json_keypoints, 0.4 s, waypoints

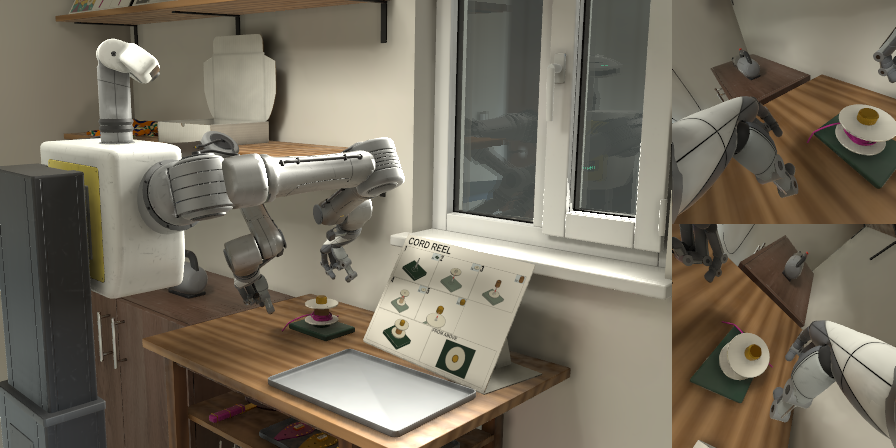R 702 45 141, 21 -8 -97, 10 99 -6, 30, tips 14 18 123, 16 83 125, 7 47 80, -11 44 71. L 509 116 86, 40 -12 -91, -30 -95 -1, 31, tips 14 -18 123, 16 -84 124, 7 -47 80, -11 -43 71. Base. Camera -669 -1404 673, 67 72 -19, 73 -68 -1
{"right": {"points": [677.1, 54.7, 258.1, 699.8, 19.7, 142.8, 704.8, 69.7, 139.6], "thumb": [14.3, 18.3, 122.8], "index": [16.1, 82.9, 124.5], "middle": [7.0, 46.8, 80.3], "ring": [-10.8, 43.5, 71.3]}, "left": {"points": [460.6, 130.3, 194.8, 501.4, 91.7, 85.8, 516.5, 140.1, 86.1], "thumb": [14.3, -18.5, 123.0], "index": [16.0, -83.5, 124.5], "middle": [6.8, -47.1, 80.0], "ring": [-10.8, -43.2, 71.2]}, "base": [0.0, 0.0, 0.000]}

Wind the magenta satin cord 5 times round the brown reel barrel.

{"right": {"points": [617.8, 16.9, 271.1, 638.2, -14.9, 154.4, 644.1, 35.6, 152.8], "thumb": [14.2, 18.6, 122.4], "index": [16.1, 83.8, 124.4], "middle": [6.6, 46.9, 80.3], "ring": [-10.8, 43.5, 71.4]}, "left": {"points": [431.1, 159.6, 210.3, 463.5, 115.9, 100.4, 486.2, 161.8, 100.8], "thumb": [14.2, -18.6, 122.6], "index": [15.8, -83.3, 124.0], "middle": [6.7, -47.1, 80.1], "ring": [-10.9, -43.2, 71.3]}, "base": [0.0, -0.1, 0.000]}
